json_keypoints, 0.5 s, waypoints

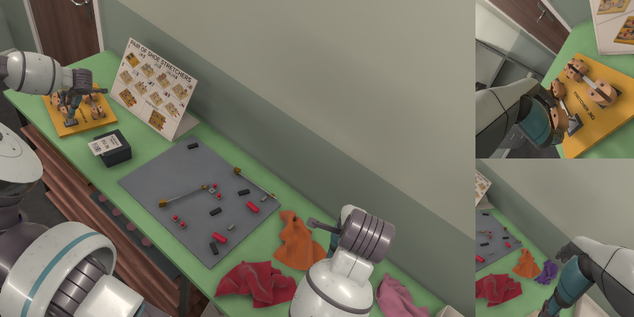R 465 -672 458, 0 0 -100, 100 0 0, 119, tips 21 -14 152, 30 130 154, 6 130 155. L 733 509 96, -29 19 -94, -54 -84 0, 38, tips 21 -26 153, 33 -85 155, 9 -85 154. Base. Camera -151 -590 1303, 64 22 -74, 46 -88 13
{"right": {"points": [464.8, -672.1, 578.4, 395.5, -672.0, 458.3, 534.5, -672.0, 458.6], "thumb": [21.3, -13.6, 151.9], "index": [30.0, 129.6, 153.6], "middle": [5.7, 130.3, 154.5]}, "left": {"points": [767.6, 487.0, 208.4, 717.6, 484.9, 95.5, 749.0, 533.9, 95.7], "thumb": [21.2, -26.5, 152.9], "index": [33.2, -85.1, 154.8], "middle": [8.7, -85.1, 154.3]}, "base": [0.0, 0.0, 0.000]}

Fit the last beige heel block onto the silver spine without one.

{"right": {"points": [465.4, -672.2, 579.0, 395.9, -672.2, 459.0, 534.9, -672.2, 459.0]}, "left": {"points": [767.6, 487.3, 187.9, 721.6, 491.3, 75.0, 745.1, 528.0, 75.2], "thumb": [23.6, -49.5, 147.7], "index": [31.8, -71.8, 151.6], "middle": [8.2, -75.0, 151.1]}, "base": [0.1, 0.1, 0.000]}
